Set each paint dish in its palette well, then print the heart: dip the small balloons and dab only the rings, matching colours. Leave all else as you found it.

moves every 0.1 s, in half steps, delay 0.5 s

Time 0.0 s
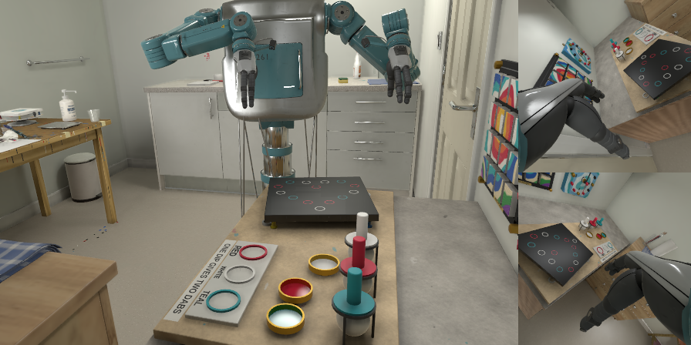C518 R493540530500600500497500400096t515488623i521606624m504606625e423505571 L595541531500600500502500600096t515512623i521394624m504394625e624534607

hold
B500499502
B500495506
B500490512
B500485518
B500480524
B500476530
B501471536
B501467542
B501463547
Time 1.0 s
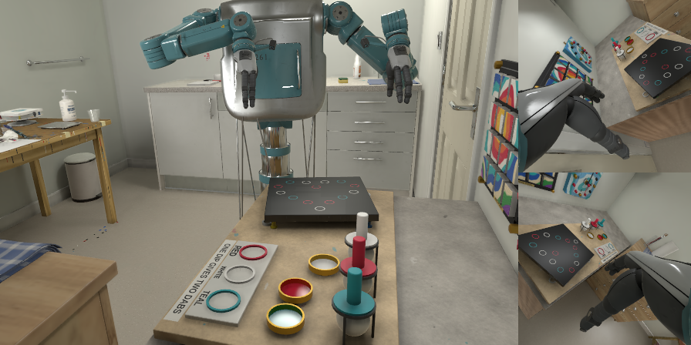C518 R493540530500600500500500400096t515488623i521606624m504606625e422505569 L596542533500600500500500600096t515512623i521394624m504394625e623534609

B501459552
B502455556
B502451560
B503448565
B503445569
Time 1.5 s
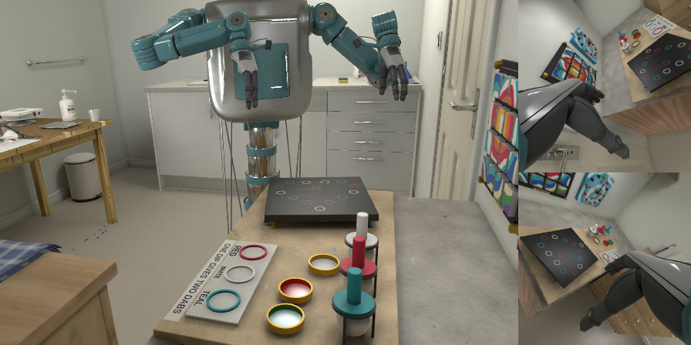C518 R494540527500600500513500401096t515488623i521606624m504606625e418505558 L595542544500600500486500599096t515512623i521394624m504394625e613534623

B503443572
B503441575
B504438577
B504436579
B504435581
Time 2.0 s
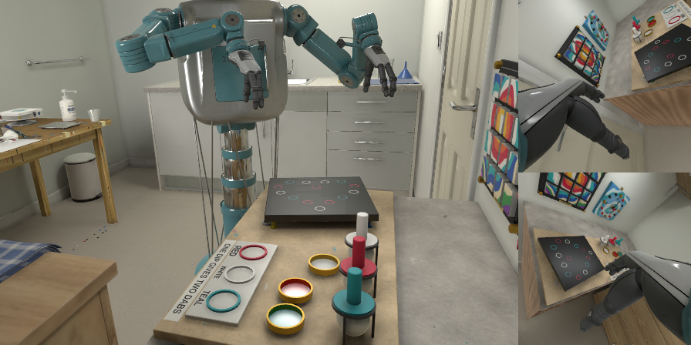C518 R495540524500600500536500407096t515488623i521606624m504606625e415505537 L589541564500600500464500593096t515512623i521394624m504394625e590534643

B505434583
B505433584
B505433584
B504433584
B504434584
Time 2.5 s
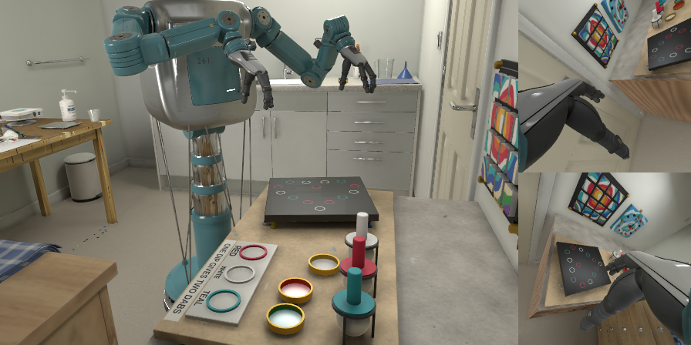C518 R498540520500600500561500421096t515488623i521606624m504606625e417505510 L576541585500600500438500579096t515512623i521394624m504394625e554534662

B504435583
B504435581
B504436580
B504438578
B504441575
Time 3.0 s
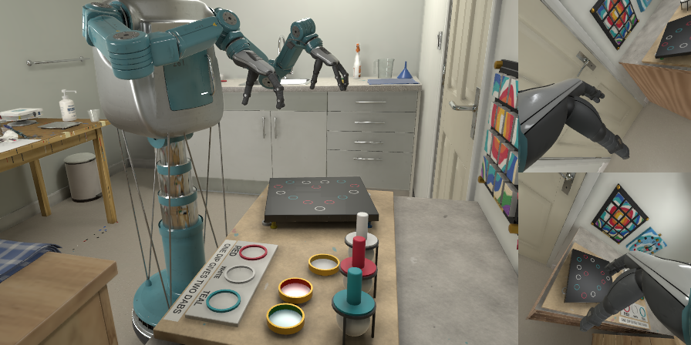C518 R502540517500600500583500445096t515488623i521606624m504606625e429505481 L556541604500600500416500555096t515512623i521394624m504394625e511534669

B503443571
B503446568
B502448565
B502452561
B502455556
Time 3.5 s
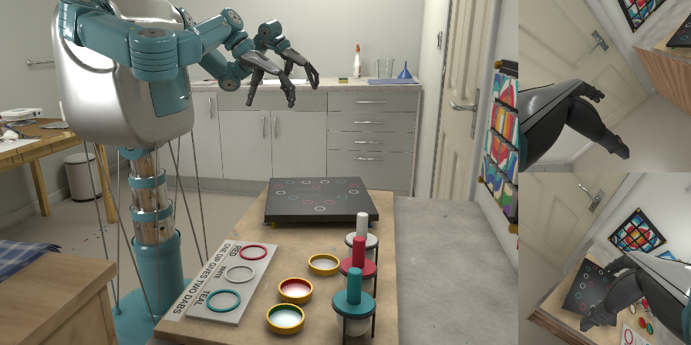C518 R507540515500600500596500473096t515488623i521606624m504606625e448505459 L532541615500600500404500527096t515512623i521394624m504394625e469534663

B502459551
B501463546
B501468541
B500472536
B500476530
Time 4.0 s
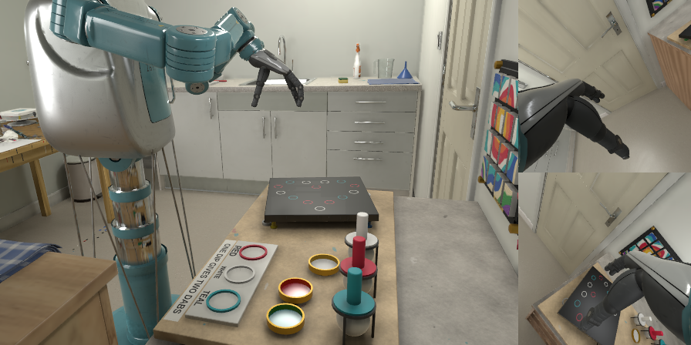C518 R511540515500600500600500498096t515488623i521606624m504606625e469505446 L511541618500600500400500502096t515512623i521394624m504394625e436534648

B500480524
B500485518
B500491512
B500496506
hold
